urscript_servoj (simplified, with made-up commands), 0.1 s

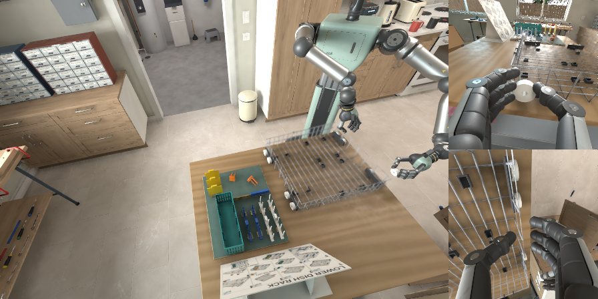R joints 101 -9 -114 85 -46 13 54, 446 213 142, -5 32 -95, -70 66 26, 21, tips 0 -20 145, 23 19 147, 0 19 147, -23 18 146. L joints 35 70 -82 61 35 48 173, 597 490 107, 75 -63 -19, -65 -76 -1, 24, tips 0 24 145, 23 -14 146, 0 -18 146, -23 -19 147. Torso joints 837. Base. Camera 1528 144 1014, -51 -42 -75, -55 83 -10
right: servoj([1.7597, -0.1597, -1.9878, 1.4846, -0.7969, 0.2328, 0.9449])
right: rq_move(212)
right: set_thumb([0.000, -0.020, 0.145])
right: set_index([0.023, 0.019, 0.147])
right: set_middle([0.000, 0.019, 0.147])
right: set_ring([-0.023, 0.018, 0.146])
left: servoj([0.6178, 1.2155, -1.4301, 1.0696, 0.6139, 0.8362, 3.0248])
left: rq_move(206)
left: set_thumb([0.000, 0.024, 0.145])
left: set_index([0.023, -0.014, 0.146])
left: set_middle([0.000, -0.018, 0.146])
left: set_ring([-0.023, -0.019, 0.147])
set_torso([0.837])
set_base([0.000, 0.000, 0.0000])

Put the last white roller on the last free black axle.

right: servoj([1.7427, -0.1886, -1.9875, 1.4404, -0.7923, 0.2426, 0.9334])
right: rq_move(211)
right: set_thumb([0.000, -0.021, 0.145])
left: servoj([0.6199, 1.2150, -1.4315, 1.0723, 0.6111, 0.8326, 3.0224])
left: rq_move(236)
left: set_thumb([0.000, 0.017, 0.143])
left: set_index([0.023, -0.015, 0.146])
left: set_middle([0.000, -0.013, 0.144])
left: set_ring([-0.023, -0.013, 0.145])
